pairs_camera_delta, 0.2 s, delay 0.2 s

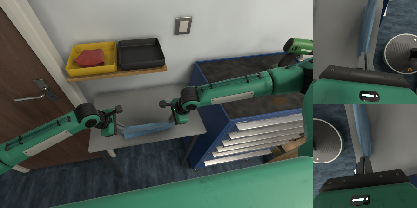R 77 80 716, -25 49 84, -19 -87 45, 4. L -165 114 690, 39 35 85, 19 87 -45, 4. Base. Camera 1520, 0 -62 -78

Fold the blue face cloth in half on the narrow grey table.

R: position x=+14 y=+73 z=-31 rotation rx=-6.7 ry=+1.4 rz=-0.3 grip=-1 | L: position x=+14 y=+72 z=-30 rotation rx=-7.1 ry=+1.7 rz=+0.0 grip=-4 | base forward=+0 left=+0 turn_left=+0.0
